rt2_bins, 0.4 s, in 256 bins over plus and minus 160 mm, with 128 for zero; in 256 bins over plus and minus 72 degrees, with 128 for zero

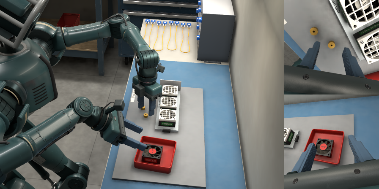R 483 -214 136, 80 20 -57, 24 -97 0, 68. L 479 49 48, 0 0 -100, 72 -69 0, 48. Base. Camera 563 -1094 917, -7 81 -58, 99 10 2

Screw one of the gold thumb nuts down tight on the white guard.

0 128 128 128 128 128 128 97 128 128 109 128 128 128 160 128 128 128
